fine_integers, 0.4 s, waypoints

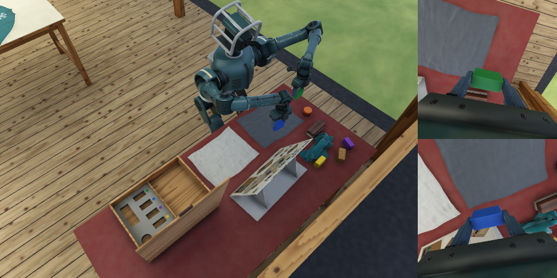R 460 -52 164, 1 1 -100, 20 98 2, 63. L 376 202 174, 0 0 -100, 0 100 0, 63. Base. Camera 1018 -952 1485, -45 34 -82, 64 77 -3
45951,-5211,16422,3111,31126,217,6346,37593,20155,17398,-63,31368,30,6344,0,0,0

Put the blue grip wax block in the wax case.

43726,-9597,16560,102,31364,173,5977,37612,20132,17414,-63,31366,49,5973,-5,-188,0
